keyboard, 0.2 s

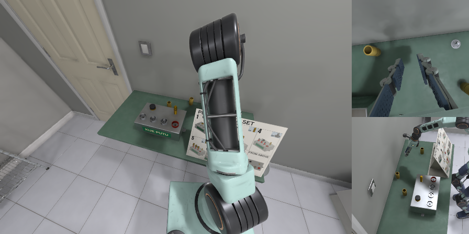R 257 527 639, 6 92 39, 99 0 -15, 33. Camera 704, 0 76 65, 100 0 0

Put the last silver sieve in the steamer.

> d41 f23 w1 i1 e4
